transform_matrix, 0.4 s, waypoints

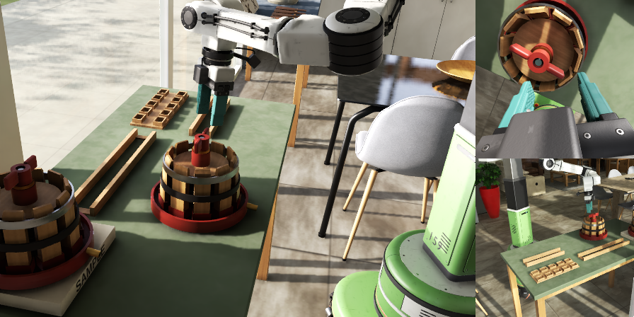R 721 29 230, 9 3 -100, 31 -95 0, 63. Base. Camera 895 1100 692, -20 -86 -47, -98 19 7
matrix: 0.948 0.306 0.089 0.721 0.305 -0.952 0.033 0.029 0.095 -0.004 -0.996 0.230; gripper: 0.063
base: 0.000 0.000 0.000

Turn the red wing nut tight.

matrix: 0.671 0.674 0.308 0.669 0.611 -0.739 0.284 -0.048 0.419 -0.003 -0.908 0.207; gripper: 0.094
